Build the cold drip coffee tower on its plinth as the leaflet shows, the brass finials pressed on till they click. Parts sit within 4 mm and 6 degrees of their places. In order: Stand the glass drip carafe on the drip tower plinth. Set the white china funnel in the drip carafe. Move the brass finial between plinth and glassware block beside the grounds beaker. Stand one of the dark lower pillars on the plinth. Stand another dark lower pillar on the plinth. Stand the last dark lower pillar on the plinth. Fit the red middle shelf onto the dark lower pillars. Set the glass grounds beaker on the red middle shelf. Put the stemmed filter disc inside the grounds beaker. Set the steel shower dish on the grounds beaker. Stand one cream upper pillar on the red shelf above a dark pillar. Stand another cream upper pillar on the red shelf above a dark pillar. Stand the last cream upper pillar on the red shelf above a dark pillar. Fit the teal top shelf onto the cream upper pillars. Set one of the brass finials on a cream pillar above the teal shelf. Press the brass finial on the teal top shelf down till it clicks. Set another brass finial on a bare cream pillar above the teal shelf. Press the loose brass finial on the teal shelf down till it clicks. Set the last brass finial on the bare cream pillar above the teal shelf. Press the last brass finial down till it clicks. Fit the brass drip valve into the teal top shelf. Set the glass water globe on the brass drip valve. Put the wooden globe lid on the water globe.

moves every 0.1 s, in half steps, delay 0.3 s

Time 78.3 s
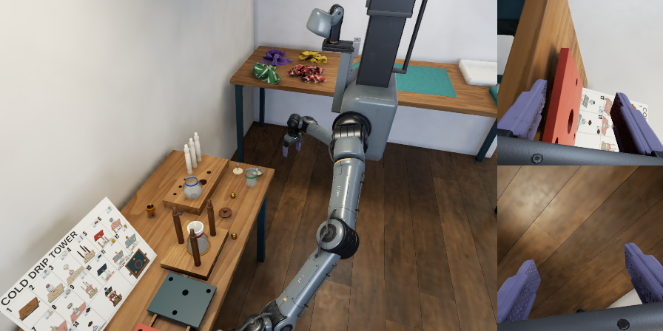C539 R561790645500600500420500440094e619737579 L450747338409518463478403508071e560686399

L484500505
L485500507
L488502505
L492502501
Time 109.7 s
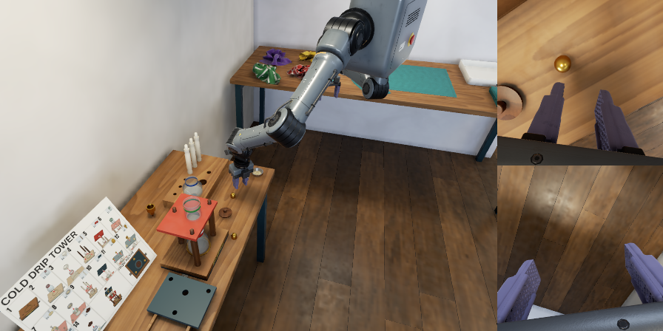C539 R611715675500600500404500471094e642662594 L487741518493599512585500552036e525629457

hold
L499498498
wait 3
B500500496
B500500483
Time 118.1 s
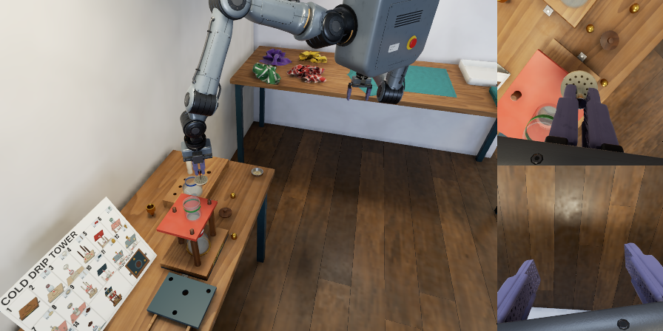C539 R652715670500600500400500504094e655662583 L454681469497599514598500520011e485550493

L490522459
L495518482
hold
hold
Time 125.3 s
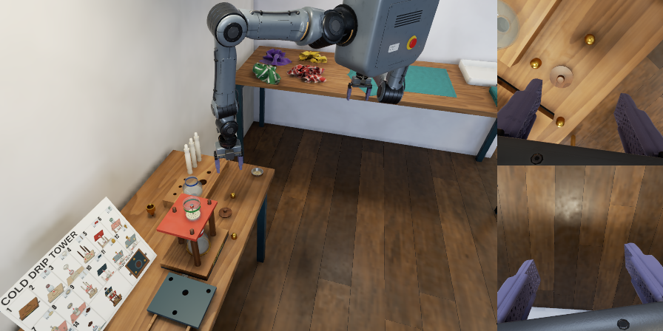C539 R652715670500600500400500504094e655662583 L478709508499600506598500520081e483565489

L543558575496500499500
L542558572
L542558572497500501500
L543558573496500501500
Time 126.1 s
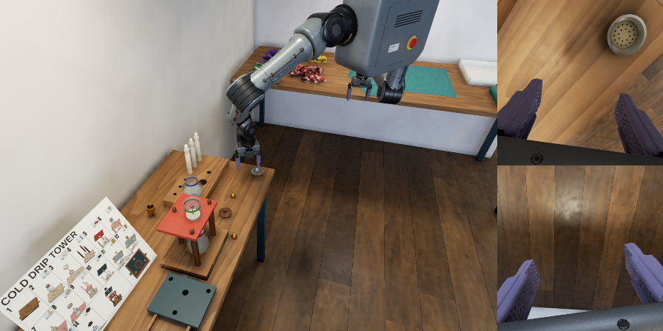C539 R652715670500600500400500504094e655662583 L497734542500600501598500520081e496616483

L525534540
L510516520
L504504506
L500500500
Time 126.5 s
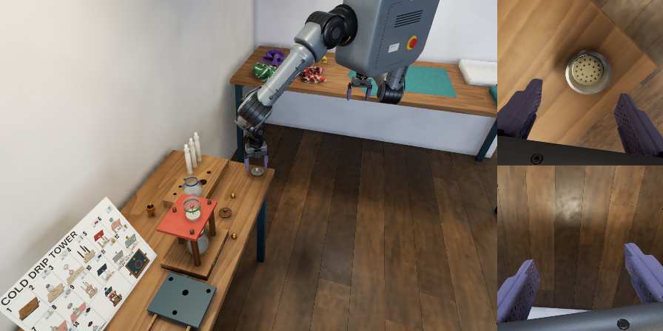C539 R652715670500600500400500504094e655662583 L506747557501600500598499520081e504634494

hold
L498502499
L494516498
L492534498501500503500
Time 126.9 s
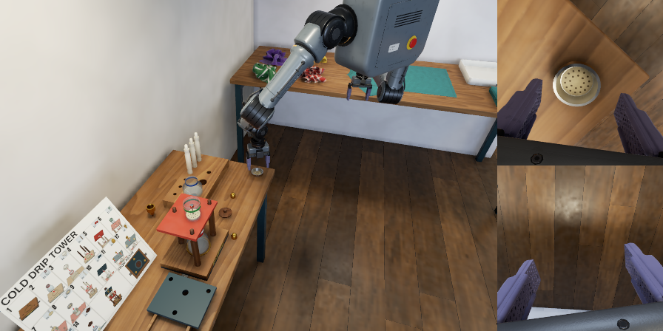C539 R652715670500600500400500504094e655662583 L508749559501600500598499520081e505636496

L496538499
L500534500e516518507
L499520502
hold
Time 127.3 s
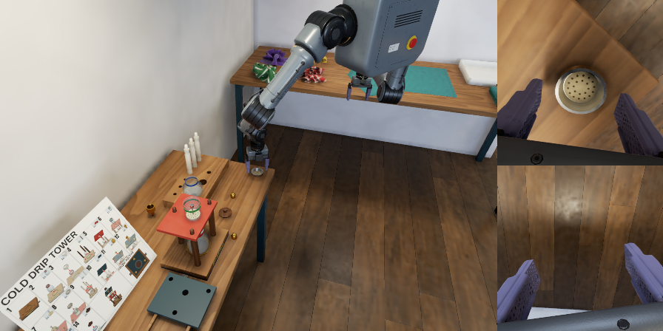C539 R652715670500600500400500504094e655662583 L507753559500600500598500520081e506638497

L498500499
L498500499500500500465
hold
hold
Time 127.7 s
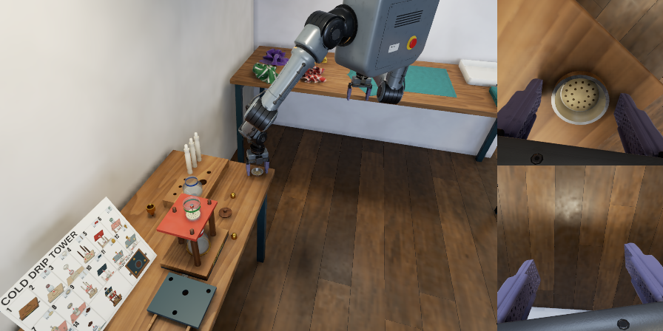C539 R652715670500600500400500504094e655662583 L507757559500600500598500520081e508640498

hold
hold
hold
hold
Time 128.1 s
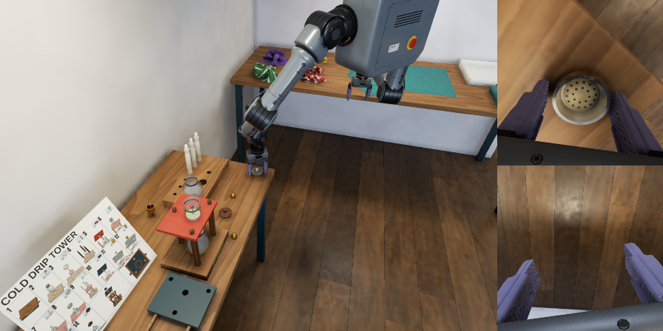C539 R652715670500600500400500504094e655662583 L507757559500600500598500520068e508640498

hold
L495480490
L491460476
L479444453
L472432436
L469428429
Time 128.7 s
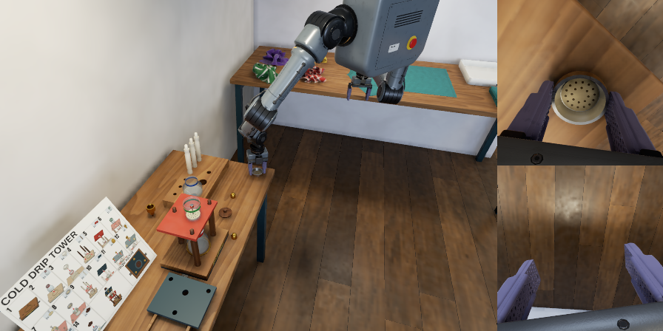C539 R652715670500600500400500504094e655662583 L507757559500600500598500520058e507639497

L467430426
L465434426
L466436424
L465436421
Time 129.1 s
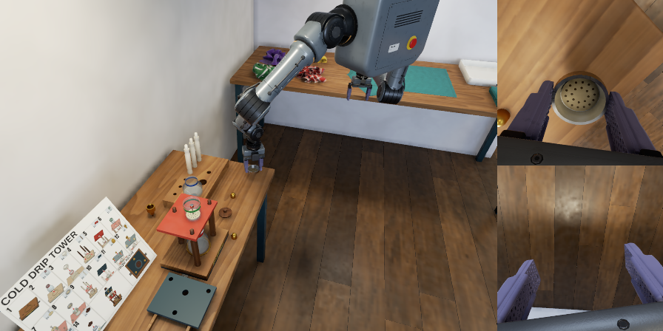C539 R652715670500600500400500504094e655662583 L502743548499600500598501520058e500624486

L463438421
L463442421
L463442421
L462440422
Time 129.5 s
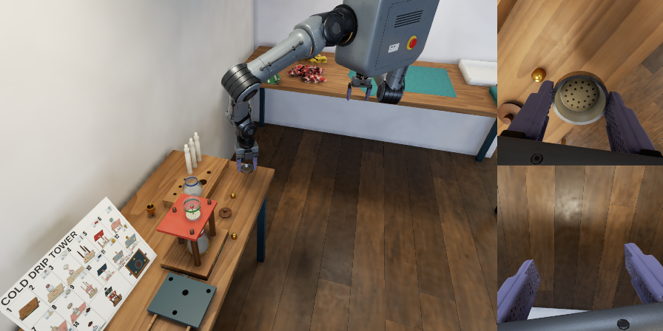C539 R652715670500600500400500504094e655662583 L493727528499600500598501520058e491599479

L460440422
L460440422
L458440421
L456442421
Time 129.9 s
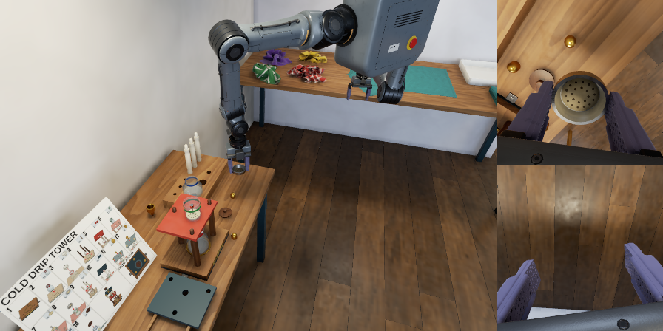C539 R652715670500600500400500504094e655662583 L485713511500600500598500520058e483571488

L457444419
L455450418
L452456415
L453462413
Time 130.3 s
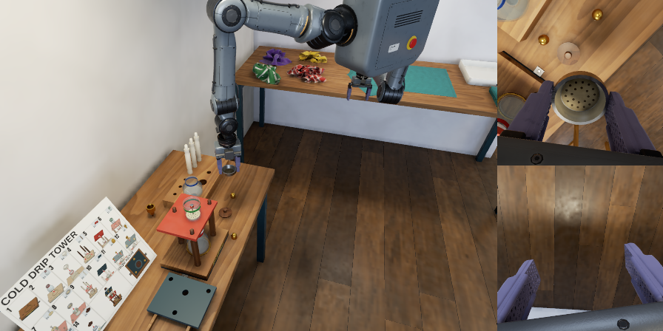C539 R652715670500600500400500504094e655662583 L476700493500600500598500520058e483555496

L451468410500500500500
L449476410
L450484408
L448492407
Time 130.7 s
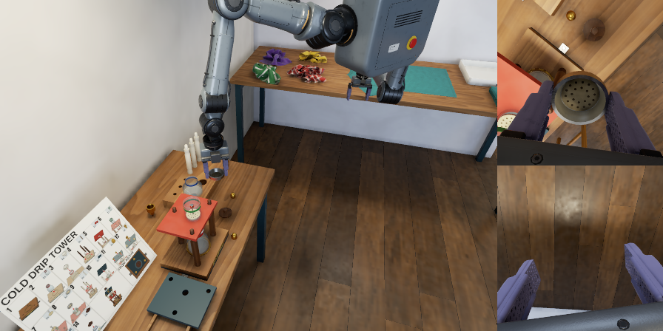C539 R652715670500600500400500504094e655662583 L466689474500600500598500520058e484549497

L451500412
L463512433
L478522459
L491516482
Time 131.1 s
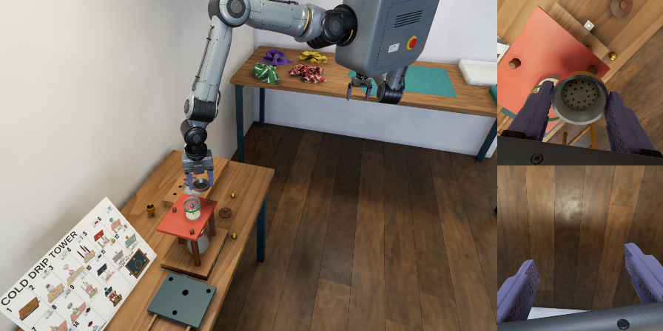C539 R652715670500600500400500504094e655662583 L454685454500600501598500520058e485555491

hold
L498500499
hold
hold
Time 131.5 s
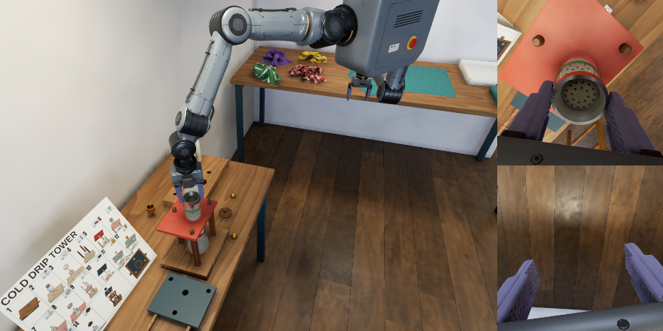C539 R652715670500600500400500504094e655662583 L449688443500600501598500520058e485564485

L497502501
L495506503
L496508501
L498508499
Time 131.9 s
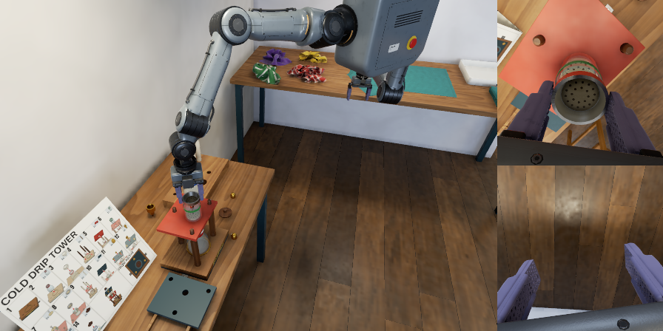C539 R652715670500600500400500504094e655662583 L449689443500600500598500520058e485564485

L501508498
L502510501
L500510500
L500508500
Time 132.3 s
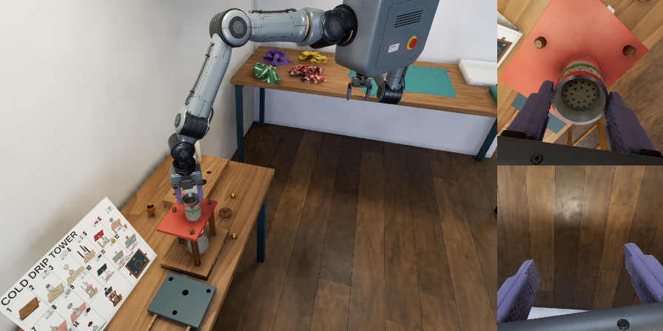C539 R652715670500600500400500504094e655662583 L448690443500600500598500520058e485565485

hold
hold
hold
L500500500
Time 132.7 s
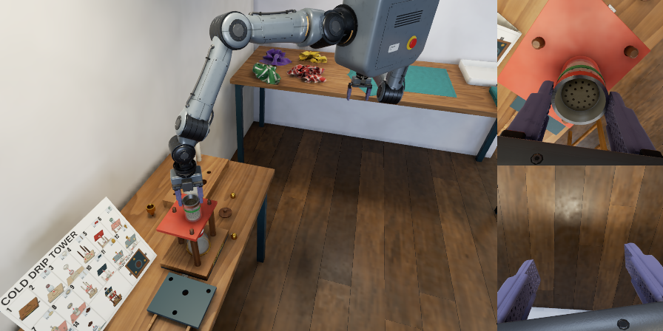C539 R652715670500600500400500504094e655662583 L448692443500600500598500520058e485567484

hold
hold
hold
L500500500500500500515
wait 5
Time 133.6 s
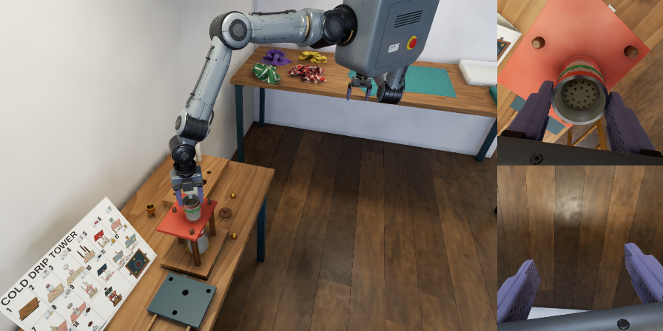C539 R652715670500600500400500504094e655662583 L448692443500600500598500520063e485567484

L500498500
L500488500
L500480500
L500478500
L500482500
L500488500
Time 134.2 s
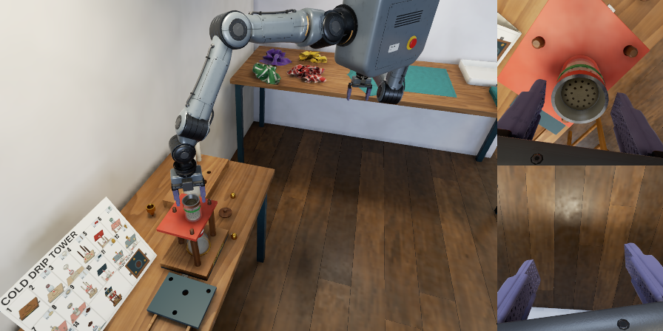C539 R652715670500600500400500504094e655662583 L448691443500600500598500520073e485566485

hold
hold
hold
hold
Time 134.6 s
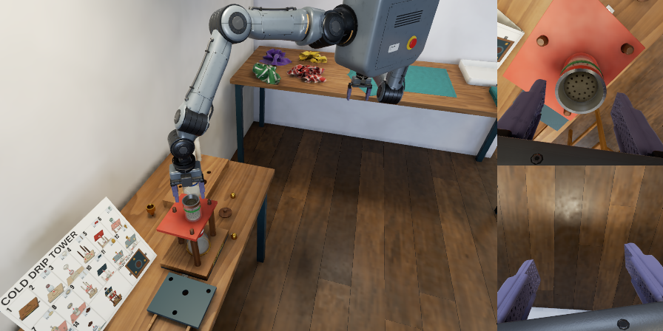C539 R652715670500600500400500504094e655662583 L448687443500600500598500520073e485563486

hold
L499502502
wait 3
L498496506
L494488523504500499500
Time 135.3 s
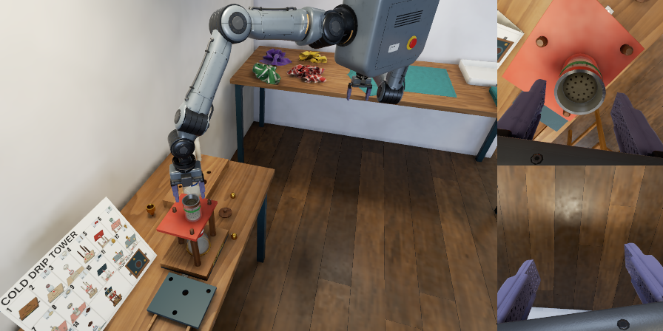C539 R652715670500600500400500504094e655662583 L448687444500600500598500520073e485563486

L490476551509500497500e504470506
L485460577512500495500e510448508
L485444598516500495500e515434511
L489430610519502494500e523428506
L499418611521504492500e535424497
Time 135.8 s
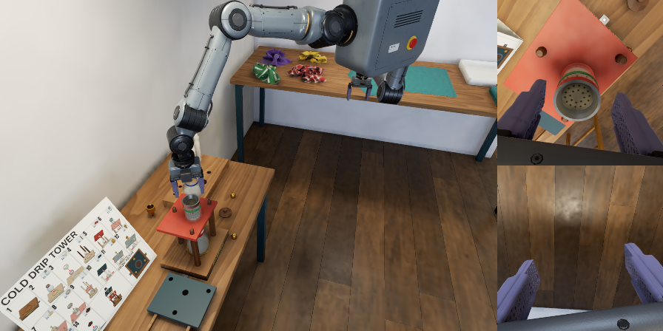C539 R652715670500600500400500504094e655662583 L447685447500600503598499520073e485559487

L510410606521504492500e542424493
L517410596521504494500e547430490
L522418581519506494500e546442488
L523434558515506494500e540458486
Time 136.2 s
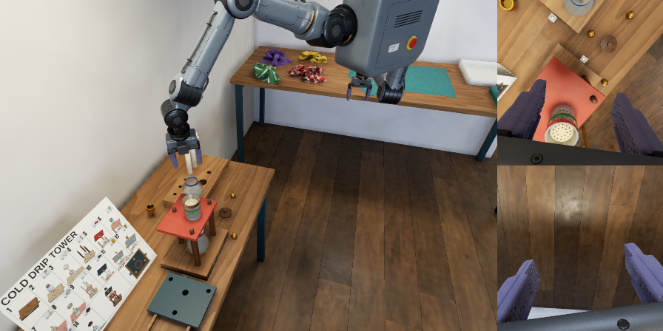C539 R652715670500600500400500504094e655662583 L445669473505598518598492518073e491543488

L517454539509504497500e529472488
L508476520507502498500
L504494506
hold
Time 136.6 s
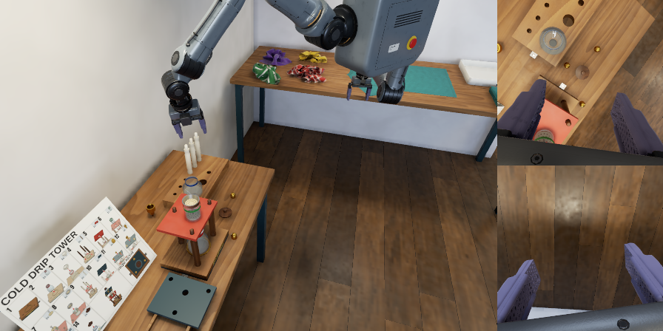C539 R652715670500600500400500504094e655662583 L449651490510595530598486513073e501530486

hold
hold
hold
L496506499500498500500
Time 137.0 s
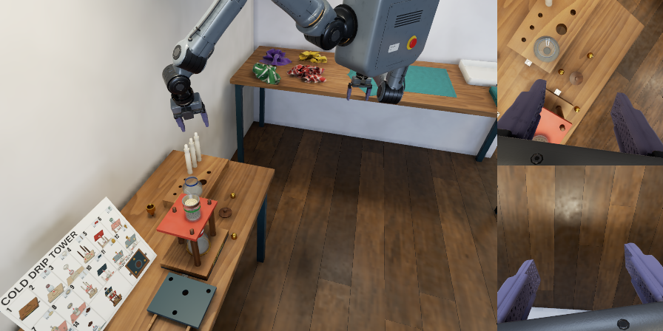C539 R652715670500600500400500504094e655662583 L451649493511594533598485512073e503528484

L490518499499496502500e495516488
L481532500501494504500e493530477
L476548503501492504500e488544471
L468562507500490506500e483558467
L466574514499490508500e481568467
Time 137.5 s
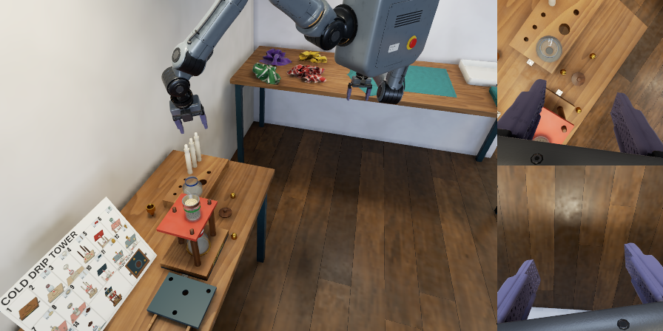C539 R652715670500600500400500504094e655662583 L449651493509594533598486514073e502530483

L463582524498490506500e478580472
L463590536498490506500e473590481
L464592551496490505500e471594491
L466590565494494504500e470598503
